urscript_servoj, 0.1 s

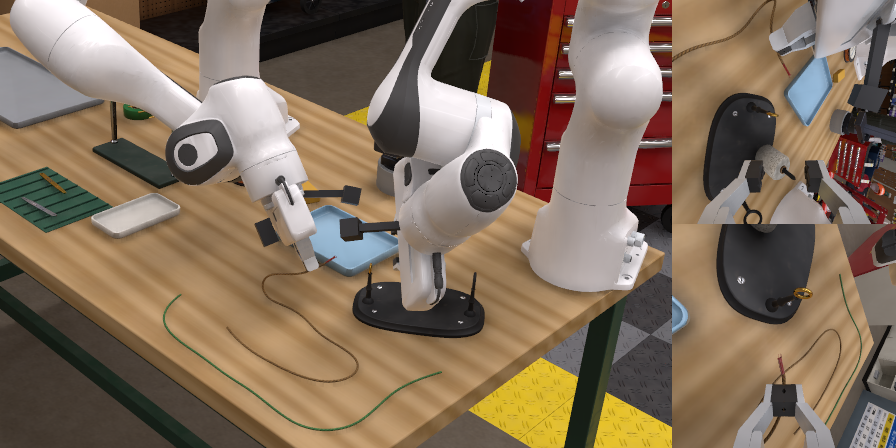R joints 151 -79 -114 126 -118 29 -26, 408 94 68, 12 61 -78, 63 56 54, 0. L joints 58 4 -50 153 52 60 -77, 370 217 126, -37 -60 -71, -53 -49 69, 36. Camera 1437 836 849, -72 -49 -49, -58 81 5
servoj([2.6376, -1.3819, -1.9952, 2.1986, -2.0651, 0.5014, -0.4458]) # right
rq_move(254) # right
servoj([1.0103, 0.0676, -0.8644, 2.6741, 0.9072, 1.0456, -1.3418]) # left
rq_move(140) # left

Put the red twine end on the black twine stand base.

servoj([2.6304, -1.4656, -1.9802, 2.1807, -2.1414, 0.5193, -0.2933]) # right
rq_move(255) # right
servoj([1.0122, 0.1268, -0.8418, 2.6727, 0.9787, 1.0507, -1.3731]) # left
